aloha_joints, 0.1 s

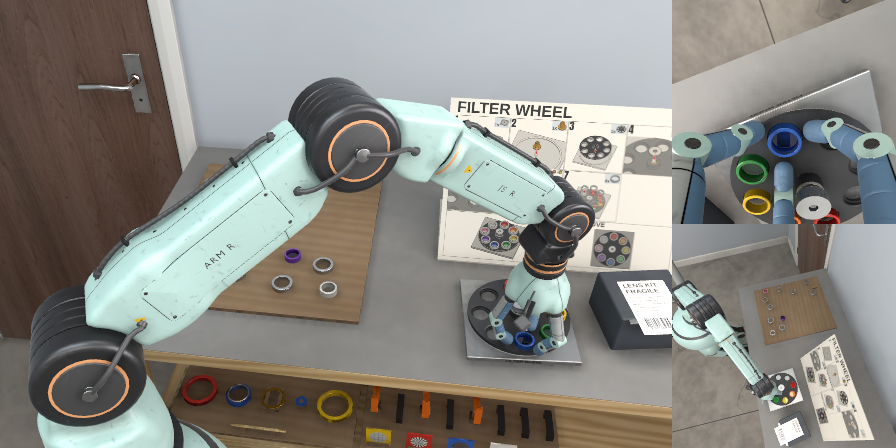R joints 67 49 75 9 54 -107, 218 -567 36, 0 1 -100, 83 56 0, 40, tips 0 -28 147, 24 14 146, -25 14 146. Torso joints 281. Base. Camera -483 -313 829, 78 5 -63, 5 -100 -2
[1.174, 0.861, 1.306, 0.151, 0.935, -1.859, 0.28, 0.000, -0.028, 0.147, 0.024, 0.014, 0.146, -0.025, 0.014, 0.146, 0.281, 0.000, 0.000, 0.000]

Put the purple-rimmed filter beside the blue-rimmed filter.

[1.176, 0.839, 1.308, 0.149, 0.954, -1.858, 0.28, 0.000, -0.028, 0.147, 0.025, 0.014, 0.146, -0.025, 0.014, 0.147, 0.281, 0.000, 0.000, 0.000]
